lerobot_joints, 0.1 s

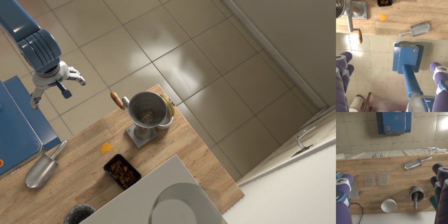R joints 172 -21 65 22 -107 -81, 458 -52 496, -4 0 -100, 1 100 0, 126, tips 0 -75 146, 12 74 147, -12 74 147. L joints 158 6 56 -7 -101 87, 550 288 470, -1 3 -100, 2 -100 -3, 126, tips 0 74 146, 12 -73 147, -12 -73 147. Torso joints 781. Camera 982 189 1370, -21 33 -92, 60 79 15
{"right_j1.pos": 171.8, "right_j2.pos": -20.8, "right_j3.pos": 64.8, "right_j4.pos": 21.8, "right_j5.pos": -106.5, "right_j6.pos": -80.5, "right_grip.pos": 100, "right_thumb_x.pos": 0.0, "right_thumb_y.pos": -74.9, "right_thumb_z.pos": 145.6, "right_index_x.pos": 11.5, "right_index_y.pos": 73.6, "right_index_z.pos": 146.7, "right_middle_x.pos": -11.5, "right_middle_y.pos": 73.6, "right_middle_z.pos": 146.7, "left_j1.pos": 158.1, "left_j2.pos": 6.1, "left_j3.pos": 56.0, "left_j4.pos": -7.5, "left_j5.pos": -101.3, "left_j6.pos": 87.1, "left_grip.pos": 100, "left_thumb_x.pos": 0.0, "left_thumb_y.pos": 73.8, "left_thumb_z.pos": 145.5, "left_index_x.pos": 11.5, "left_index_y.pos": -72.6, "left_index_z.pos": 146.7, "left_middle_x.pos": -11.5, "left_middle_y.pos": -72.6, "left_middle_z.pos": 146.7, "t1.pos": 781.4}

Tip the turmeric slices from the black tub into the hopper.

{"right_j1.pos": 171.7, "right_j2.pos": -20.8, "right_j3.pos": 64.6, "right_j4.pos": 21.8, "right_j5.pos": -106.6, "right_j6.pos": -80.5, "right_grip.pos": 100, "right_thumb_x.pos": 0.0, "right_thumb_y.pos": -74.9, "right_thumb_z.pos": 145.6, "right_index_x.pos": 11.5, "right_index_y.pos": 73.6, "right_index_z.pos": 146.8, "right_middle_x.pos": -11.5, "right_middle_y.pos": 73.6, "right_middle_z.pos": 146.8, "left_j1.pos": 153.7, "left_j2.pos": 6.5, "left_j3.pos": 56.3, "left_j4.pos": -7.7, "left_j5.pos": -94.7, "left_j6.pos": 87.6, "left_grip.pos": 100, "left_thumb_x.pos": 0.0, "left_thumb_y.pos": 73.1, "left_thumb_z.pos": 145.5, "left_index_x.pos": 11.5, "left_index_y.pos": -72.0, "left_index_z.pos": 146.6, "left_middle_x.pos": -11.5, "left_middle_y.pos": -72.0, "left_middle_z.pos": 146.6, "t1.pos": 781.4}
